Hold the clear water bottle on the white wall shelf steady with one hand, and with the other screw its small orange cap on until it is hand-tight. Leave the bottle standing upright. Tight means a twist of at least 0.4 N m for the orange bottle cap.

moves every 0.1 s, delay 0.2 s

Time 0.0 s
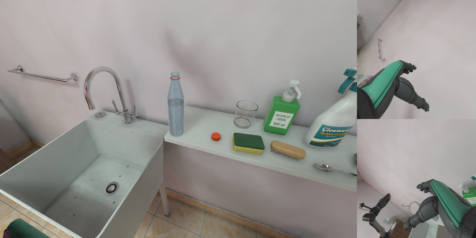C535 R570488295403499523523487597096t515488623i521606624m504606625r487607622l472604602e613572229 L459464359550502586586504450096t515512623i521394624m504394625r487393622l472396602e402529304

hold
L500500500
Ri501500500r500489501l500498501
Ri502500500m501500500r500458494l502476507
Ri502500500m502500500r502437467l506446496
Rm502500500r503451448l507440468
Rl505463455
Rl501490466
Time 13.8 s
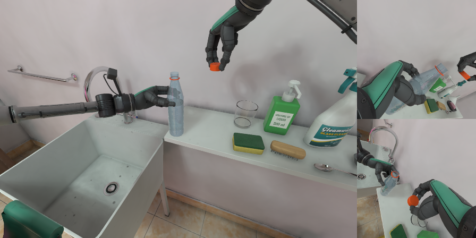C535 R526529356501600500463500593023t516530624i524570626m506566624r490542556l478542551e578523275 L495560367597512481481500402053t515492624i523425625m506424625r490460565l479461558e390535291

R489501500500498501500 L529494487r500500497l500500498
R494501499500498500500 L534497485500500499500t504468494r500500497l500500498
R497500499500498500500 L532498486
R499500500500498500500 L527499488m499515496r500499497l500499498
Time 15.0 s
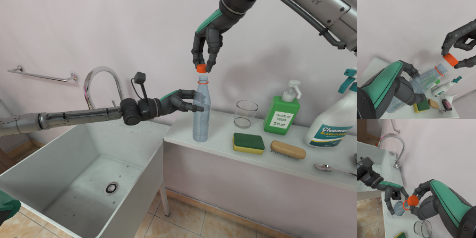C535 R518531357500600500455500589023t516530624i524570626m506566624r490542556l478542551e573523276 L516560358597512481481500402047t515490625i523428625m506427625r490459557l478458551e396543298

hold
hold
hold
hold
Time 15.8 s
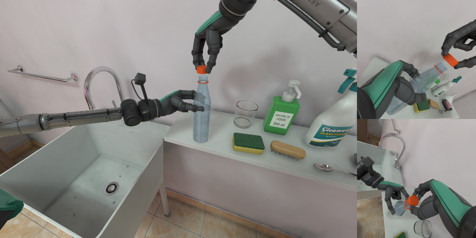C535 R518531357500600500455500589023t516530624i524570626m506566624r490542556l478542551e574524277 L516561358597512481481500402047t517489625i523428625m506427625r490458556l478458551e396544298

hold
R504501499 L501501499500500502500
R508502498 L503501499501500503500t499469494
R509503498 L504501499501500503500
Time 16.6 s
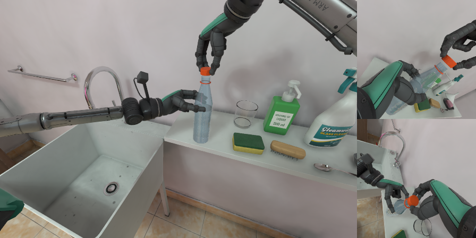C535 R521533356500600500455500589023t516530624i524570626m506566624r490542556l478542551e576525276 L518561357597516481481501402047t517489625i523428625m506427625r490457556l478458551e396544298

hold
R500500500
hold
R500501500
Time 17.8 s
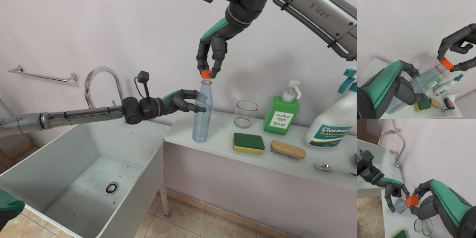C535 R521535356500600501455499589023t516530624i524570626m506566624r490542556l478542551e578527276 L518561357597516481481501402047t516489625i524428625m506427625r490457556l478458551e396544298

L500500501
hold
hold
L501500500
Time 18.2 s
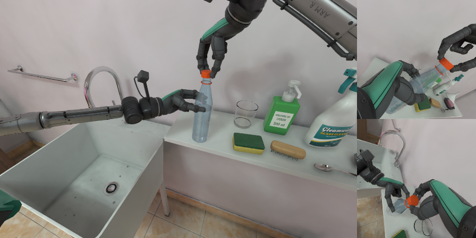C535 R521535356500600501455499589023t517530624i523570625m506566624r490542556l478542551e578526275 L518560357597516481481500402047t515489625i524428625m506427625r490457556l478458551e396543298

Rt501522492
R500502501
R500503501
R501504500
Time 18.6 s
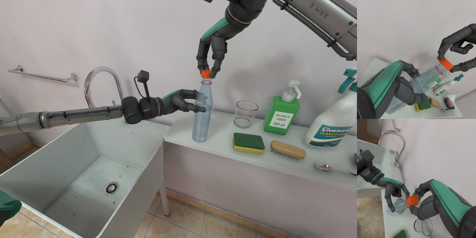C535 R521535356500600501455499589023t517530624i523570625m507565624r490542556l478542551e578526276 L518560357597516481481500402047t515489625i524428625m506427625r490457556l478458551e396543298

R501506500
R501507501t502522492i499485496m499492497
R501500501 L500500501500500500500
Rt502523492i498484496m500491497
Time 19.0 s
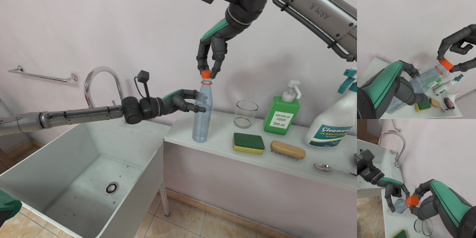C535 R521535355500600501455499589023t517530623i523570625m507566624r490542556l478542551e579527276 L518560357597516481481500402047t515489625i524428625m506427625r490457556l478458551e396543299

hold
hold
hold
hold
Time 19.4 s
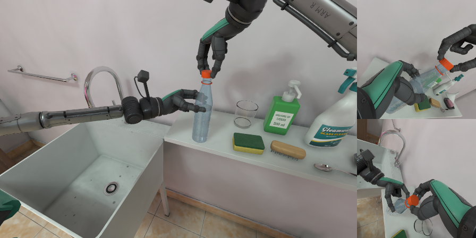C535 R521535355500600501455499589023t517530623i524570625m506565624r490542556l478542551e578526275 L518560357597516481480500402047t515489625i524428625m506427625r490457556l478458551e396543298

R500499501t501521493i498485496
R500498501
R501497500503500499500t501520493m500492497 L500501500
R501497498506500499500i498486496m500493497
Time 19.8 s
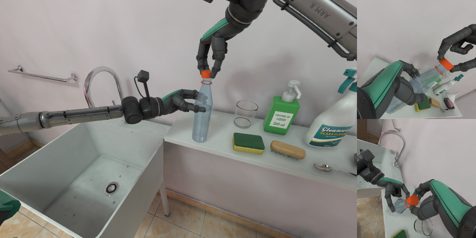C535 R521535355500600501455499589023t517530623i524570625m506565625r490542556l478542551e578526275 L518560357597516481481500402047t515489625i524428625m506427625r490457556l478458551e396543298

Rt501519494i498487497
hold
Lt500469494m499514496
L500502501
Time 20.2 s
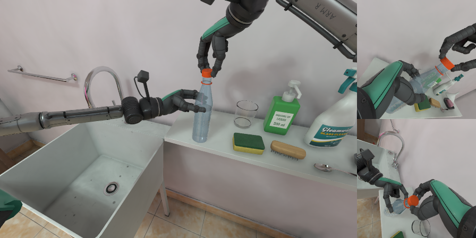C535 R522534355501600506455495589023t516530623i524570625m507565624r490542556l478542551e580527275 L518560357597516481480500402047t515489625i524428625m506427625r490457556l478458551e396543298

R500500500
hold
hold
hold
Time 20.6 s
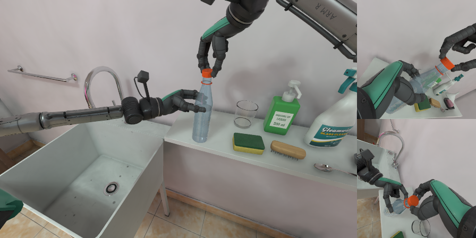C535 R522534355501600506455495589023t516529624i523570626m507565624r490542556l478542551e580527275 L518561357597516481480500402047t515489625i524428625m506427625r490457556l478458551e396543298

hold
R501500500
hold
R501500500
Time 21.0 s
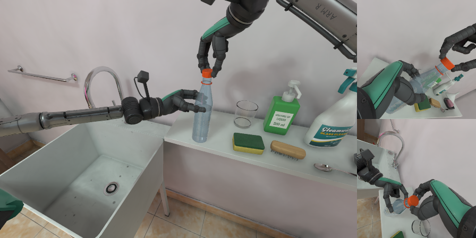C535 R522534355501600506455495589023t516529624i523570626m507565624r490542556l478542551e580527275 L518561357597516481481501402047t515489625i524428625m506427625r490457556l478458551e396543298

hold
hold
R499500499
R498500498
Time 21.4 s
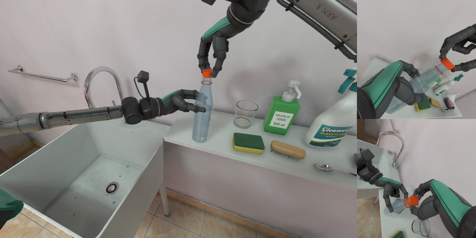C535 R522534355501600506455495589023t516529624i523570626m507565624r490542556l478542551e581527275 L518561357597516481480501402047t515489625i524428625m506427625r490457556l478458551e396543298

hold
hold
hold
R500500500
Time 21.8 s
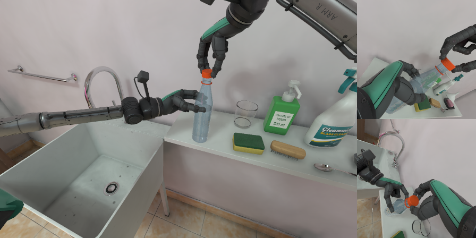C535 R521534355501600506455495589023t516529624i523570626m507565624r490542556l478542551e581527275 L518561357597516481480501402047t515489625i524428625m506427625r490457556l478458551e396543298

R499500499
R499501499
hold
R501502500
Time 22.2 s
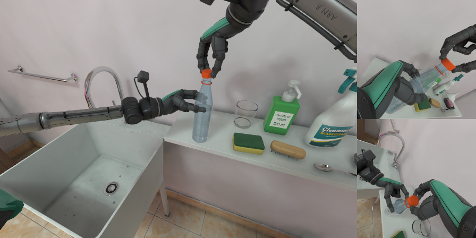C535 R521534354501600506455495589023t516529624i523570626m507565624r490542556l478542551e581527275 L518561357597516481481501402047t515489625i524428625m506427625r490457556l478458551e396543298

R501502500
R500502501
R500502501
R500503500
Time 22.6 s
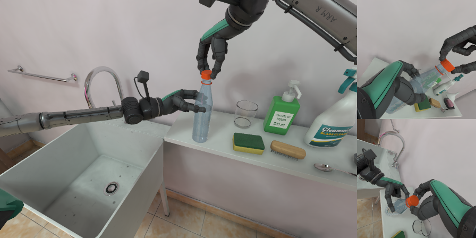C535 R521535354501600506455495589023t516529624i523570626m507565624r490542556l478542551e581527274 L518561357597516481481501402047t515489625i524428625m506427625r490457556l478458551e396543298

R501504500
R501504500
R500503500
R500502500
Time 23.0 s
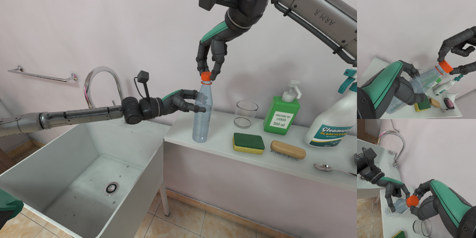C535 R521536354501600506455495589023t516529624i523570626m507565624r490542556l478542551e581528274 L518561357597516481481501402047t515489625i524428625m506427625r490457556l478458551e396543298

hold
hold
R501501501498500501500
R501501501496503501500
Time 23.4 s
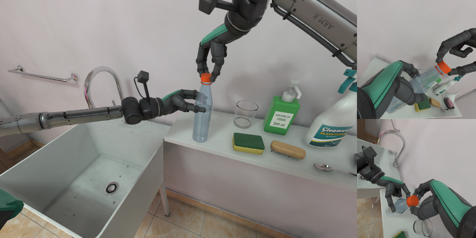C535 R521537354501600506455495589023t516530624i523570626m507565624r490542556l478542551e582529274 L518561357597516481480501402047t515489625i524428625m506427625r490457556l478458551e396543298

R500501500496519501500
R499501499498537501500 L500501501
R499501498499547501500
R498501497499549501500e477485506
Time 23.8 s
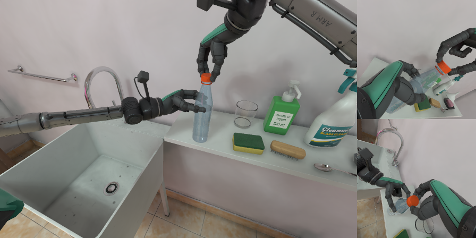C535 R521537354499600503459497591023t515529624i523570626m507565624r490542556l478542551e580527275 L518561357597516481480501402047t515489625i524428625m506427625r490457556l478458551e396543298

R498501498499549501500e471479505
R497502498499548500500e466469501
R497502499499548500500t504520494i499488497m499493498e457461498
R497502498499545500500e451468497
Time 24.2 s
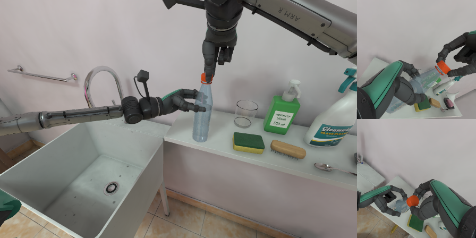C535 R521537353498600502532499595023t515529624i523570625m507566624r490542556l478542551e573520276 L518560357597516481480501402047t515489625i524428625m506427625r490457556l478458551e396543298

R498501499499529500500
R499501500499511500500
hold
R502501500t503518494m500494498
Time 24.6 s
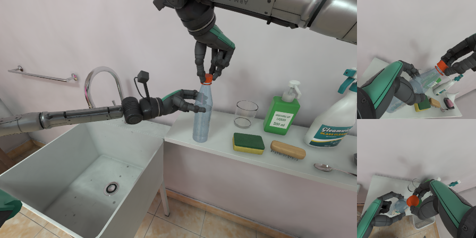C535 R520537353500600502579499561023t516530624i524570625m506565624r490543556l478542551e557508275 L518560357597516481480501402047t515489625i524428625m506427625r490457556l478458551e396543298

Rt502514496i498491498m500496498
Rt501505499i499497500m500498500
Rt500499500i500501500m500501500
Rt500499500i500501500m500501500
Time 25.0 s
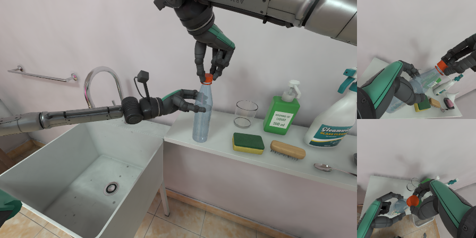C535 R520537353500600502580499560023t516530624i524570625m506565624r490542556l478542551e556508275 L518560357597516481480501402047t515489625i524428625m506427625r490457556l478458551e396543298

Rt500499500i500502500m500502500
R500501500500500500500t500498500i500502500m500502500
R500500500t500496500i500504500m500504500
Rm500503500
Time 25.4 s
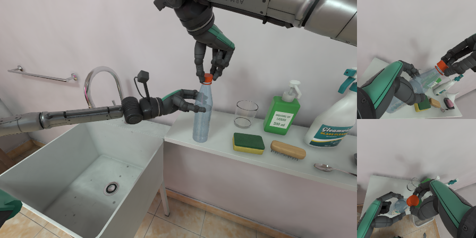C535 R520537353500600502580499560027t516528624i524573626m506567624r490542556l478542551e556508275 L518560357597516481480501402047t515489625i524428625m506427625r490457556l478458551e396543298

Rt500496500i500501500r500499502l500499501
Rt500497500i500498499m500502500r501497503l500500503
R500499500500497500500t500495500i500499499m500503500r500498506l500499504e503496498
R501499501500480500500m500503501r500499504e522489493
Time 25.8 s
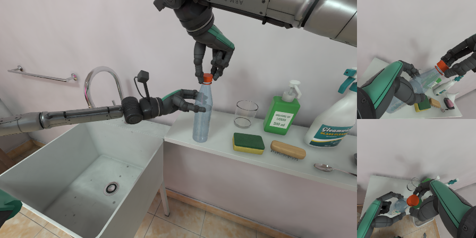C535 R520537353500600502580499560035t515524624i524576626m506571625r490542556l478542551e556508275 L518560357597516481481500402047t515489625i524428625m506427625r490457556l478458551e396543298

R502500501500463500500r500500503l501498505
R504500501500454500500r500500502l501498503
R504500501500451500500i500500501r500500502l501499503
R503500502501451499500r500500502
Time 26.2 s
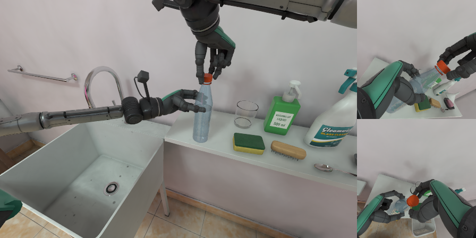C535 R520538353500600501562499579040t515519624i524575625m506574625r490540562l478540556e564506273 L518561357597516481481500402047t515489625i524428625m506427625r490457556l478458551e396543298

R502500502501451499500r500500502
R501500502500451500500r500500502l500500501
R501500503500454500500t500502501i500497500m501498500
R499500503501471500500t500504500i499496499m500497499
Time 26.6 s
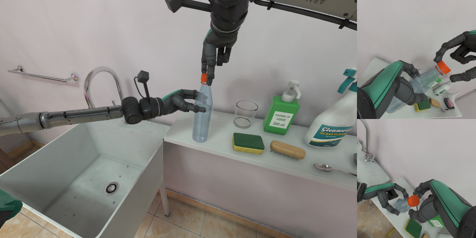C535 R521538354500600501497499600041t515519624i524575626m506574625r490540565l479539559e580511270 L518561357597516481481500402047t515489625i524428625m506427625r490457556l478458551e396543298

R497500502501489501500t500502500i500498500m500498500
R496500500500498501500
hold
R500500500
